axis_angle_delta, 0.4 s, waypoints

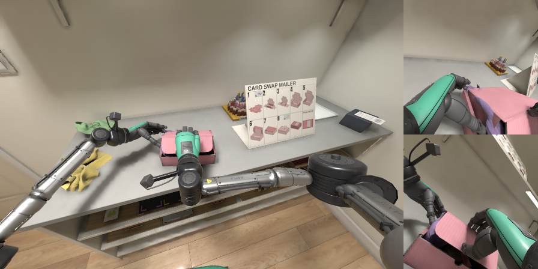R 513 19 135, 71 2 -71, 71 2 71, 40, tips 15 20 124, 21 75 125, 4 75 125, -12 75 122, -28 77 109. L 611 115 93, -6 -86 -51, -100 7 0, 96, tips 15 12 123, 21 -106 124, 3 -97 127, -13 -107 122, -28 -104 102. Base. Head -6 33. Camera 148 -9 493, 75 -9 -66, -10 -99 1

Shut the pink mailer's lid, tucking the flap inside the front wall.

right position: 0.1 0.0 -0.1; rotation: 0.62 -0.77 0.15 0.1; gripper: 4.1; thumb: 0.0 -0.1 0.1; index: 0.0 0.0 0.1; middle: 0.0 0.0 0.0; ring: 0.0 0.0 0.0
left position: 0.4 -1.5 -1.1; rotation: 0.03 -0.02 -1.00 10.6; thumb: 0.0 0.0 0.0; index: 0.0 0.0 0.0; middle: 0.1 -0.9 -0.1; ring: 0.0 0.0 0.0; little: 0.0 0.0 0.0
base: 0.0 0.0 0.0
head: 0.1 0.0
